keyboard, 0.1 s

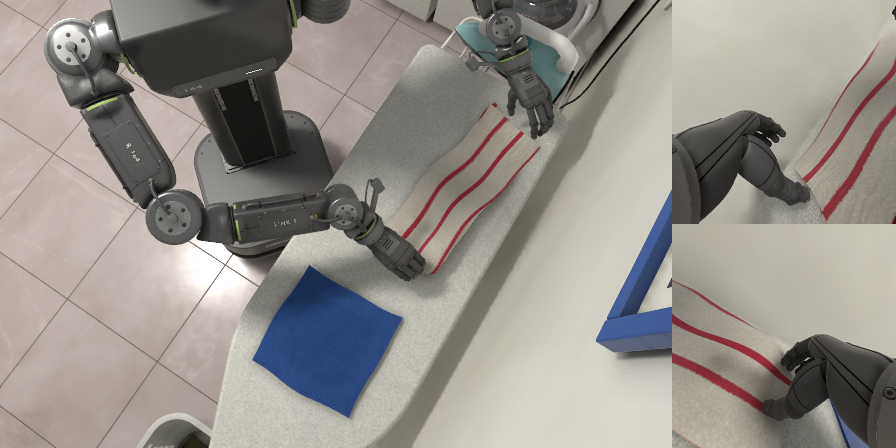R 137 1102 235, 32 95 -6, 71 -28 -65, 51, tips 13 8 104, 17 72 105, 4 72 105, -11 72 102, -23 74 91. L 387 1065 512, 20 91 -37, -42 42 80, 70, tips 12 2 104, 18 -80 105, 3 -81 105, -11 -81 102, -23 -80 90. Camera 2003, -1 96 26, 100 1 0

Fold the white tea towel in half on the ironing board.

R> d2 r1 s1 z2
